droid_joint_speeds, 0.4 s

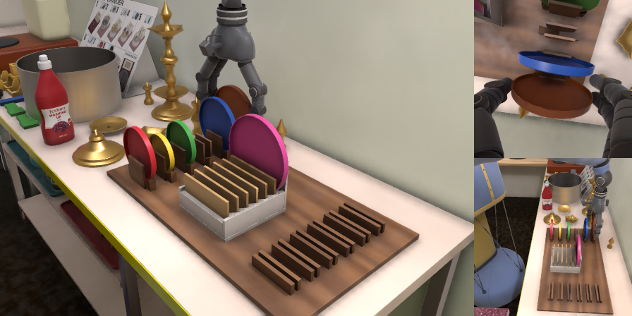R joints 108 -5 -114 85 -67 20 54, 733 232 110, -1 -1 -100, -58 81 0, 122, tips 0 -75 177, 15 67 179, -15 73 178. Torso joints 557. Camera 580 -655 471, 16 87 -47, 98 -18 0

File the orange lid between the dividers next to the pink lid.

[0.14, 0.02, 0.06, 0.02, -0.07, 0.13, -0.01, 0.31, 0.000, 0.005, 0.001, 0.000, -0.007, 0.000, 0.000, -0.009, 0.000, 0.002]
